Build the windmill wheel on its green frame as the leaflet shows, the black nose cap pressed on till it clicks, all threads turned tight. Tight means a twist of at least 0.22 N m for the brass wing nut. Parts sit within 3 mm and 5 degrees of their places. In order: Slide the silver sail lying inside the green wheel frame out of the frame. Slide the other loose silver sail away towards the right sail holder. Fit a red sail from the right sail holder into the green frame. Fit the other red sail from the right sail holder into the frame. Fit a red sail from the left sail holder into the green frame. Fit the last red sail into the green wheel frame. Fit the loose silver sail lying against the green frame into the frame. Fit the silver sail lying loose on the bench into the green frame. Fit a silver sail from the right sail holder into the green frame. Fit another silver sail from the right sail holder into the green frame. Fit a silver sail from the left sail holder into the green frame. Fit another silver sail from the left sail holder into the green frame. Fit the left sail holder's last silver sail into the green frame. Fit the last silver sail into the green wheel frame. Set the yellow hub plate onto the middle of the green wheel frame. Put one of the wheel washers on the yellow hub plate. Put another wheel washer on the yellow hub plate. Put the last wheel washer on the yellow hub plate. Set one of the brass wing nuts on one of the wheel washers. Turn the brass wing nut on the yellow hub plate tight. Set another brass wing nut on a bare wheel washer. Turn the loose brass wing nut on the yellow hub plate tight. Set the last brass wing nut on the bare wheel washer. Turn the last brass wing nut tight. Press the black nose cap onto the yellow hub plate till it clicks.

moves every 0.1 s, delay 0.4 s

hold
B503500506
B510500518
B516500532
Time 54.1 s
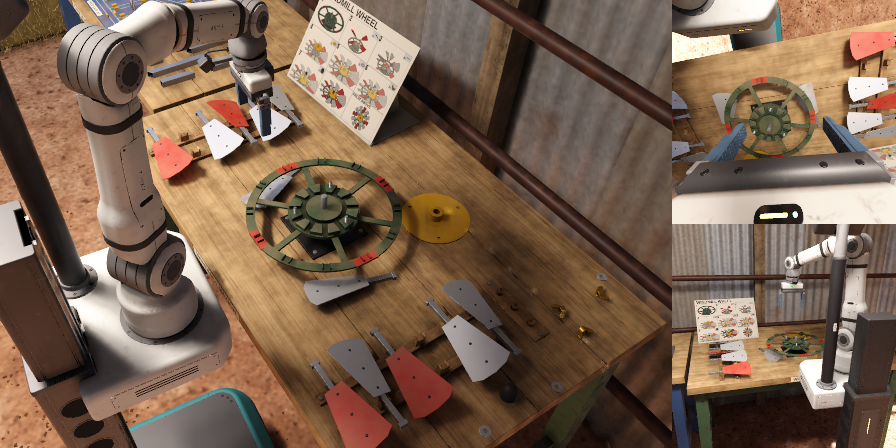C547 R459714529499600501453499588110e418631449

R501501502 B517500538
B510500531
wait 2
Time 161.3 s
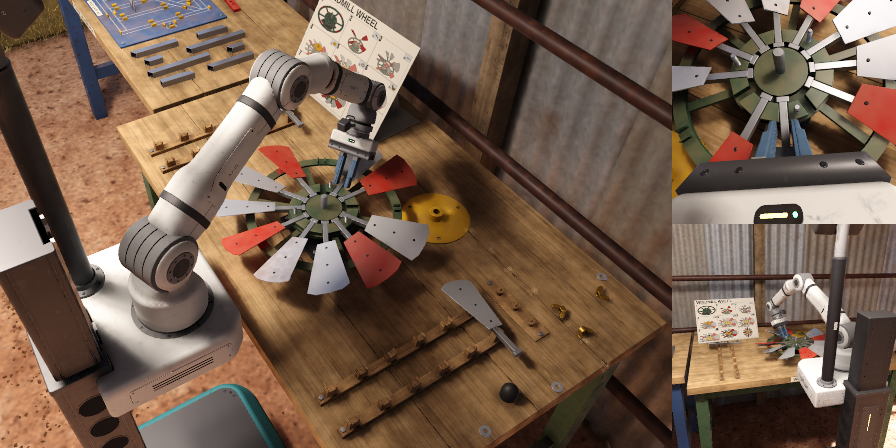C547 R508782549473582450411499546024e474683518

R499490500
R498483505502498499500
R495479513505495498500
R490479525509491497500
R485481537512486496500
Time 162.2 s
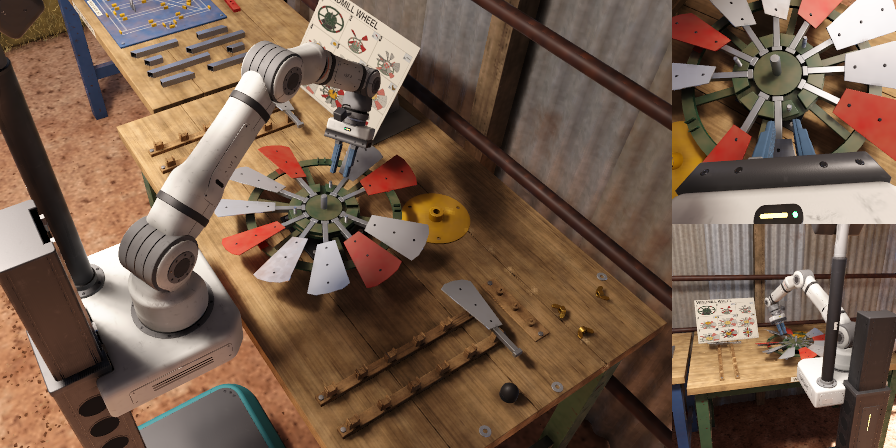C547 R506775554478586454409498540024e470677517

R472500568524475500500
R470500568524475502500
R469501568523476505500
R469502567523476506500
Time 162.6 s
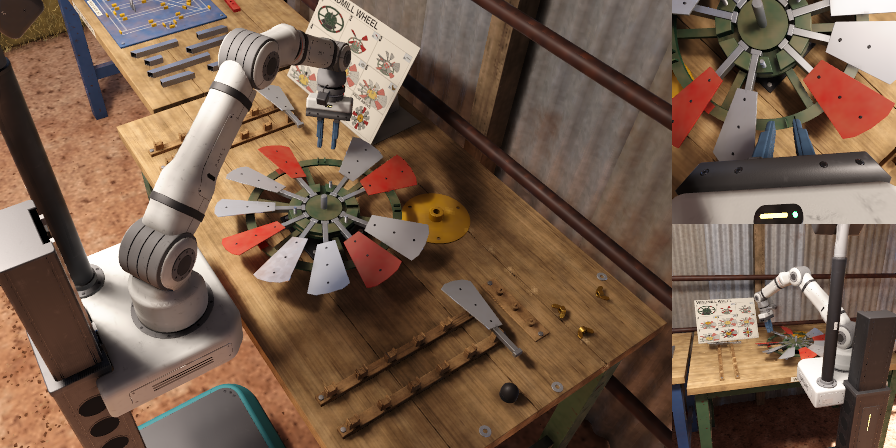C547 R497771577495596473401498512024e459673520

R471506562521477507500
R473510554518480507500
R479515541514484506500
R486517529510489505500
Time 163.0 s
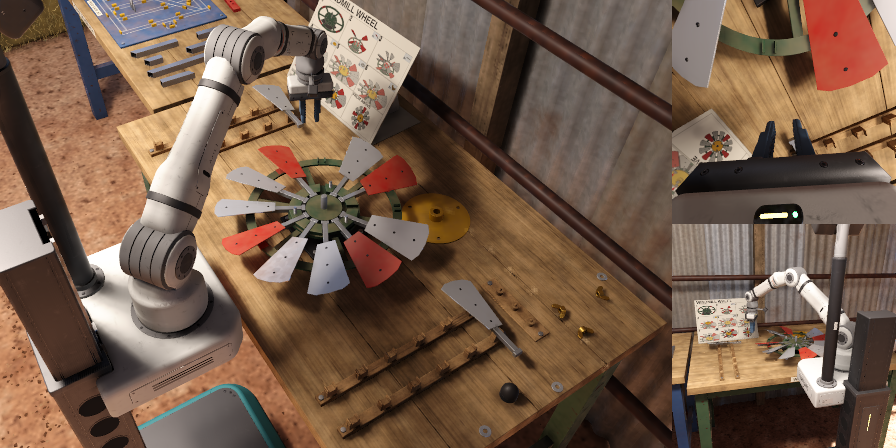C547 R485771604497600504403498477024e453674524

R493515515506494503500
R498513506
R500507501501500501500
R500503499
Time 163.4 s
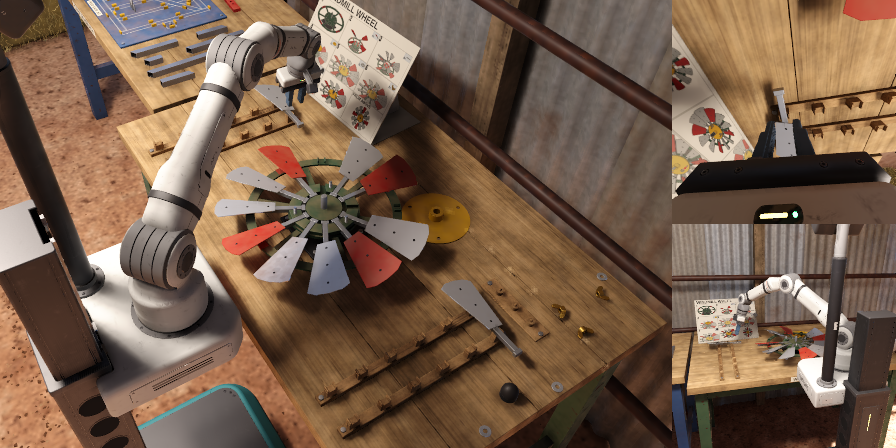C547 R475775626485596526413500451024e452683531

hold
hold
R500504500
R500510500
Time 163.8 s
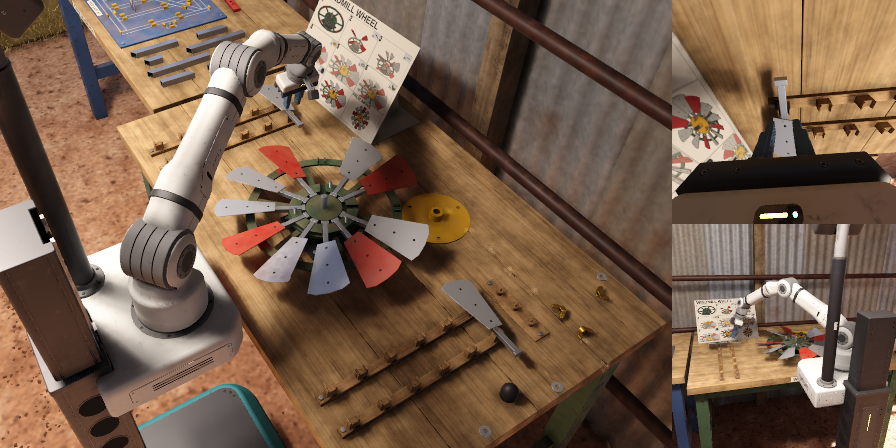C547 R473780630481594530416500446024e452688533

R500518500
R500522500500499500500
R500520499
R500514499
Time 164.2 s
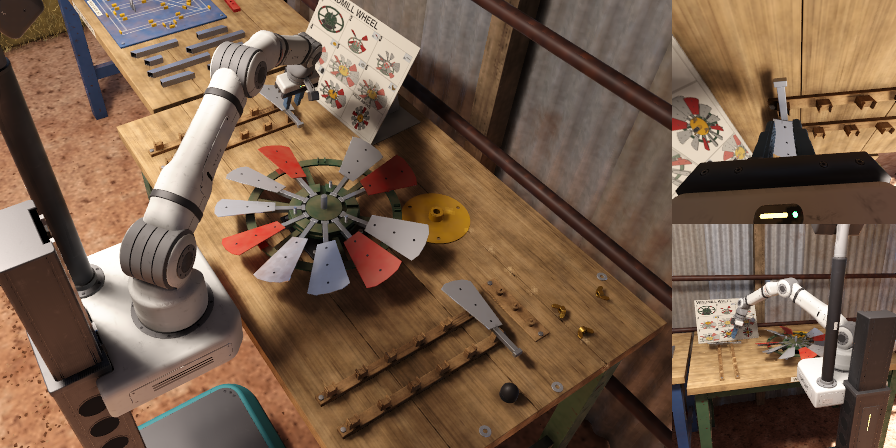C547 R473781630481594530416500446024e453688533

R500506500
hold
hold
hold
